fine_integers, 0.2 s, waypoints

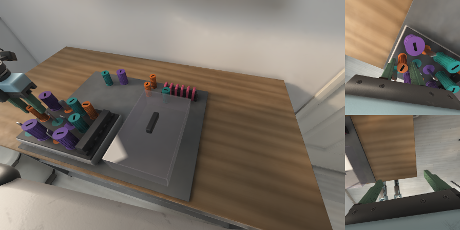R 411 -282 1083, 0 0 -100, 0 -100 0, 110. L 411 508 879, 0 0 -100, 17 -99 0, 38. Base. Head 11 52. Camera 213 15 1222, 60 12 -79, 20 -98 0
41139,-28177,108327,31416,0,0,11000,41105,50772,87888,31270,2656,60,3751,0,0,0,2002,9085

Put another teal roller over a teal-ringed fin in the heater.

41143,-28180,108331,31416,1,4,11000,41620,50574,90677,31264,2727,74,3751,-4,2,0,1994,9084
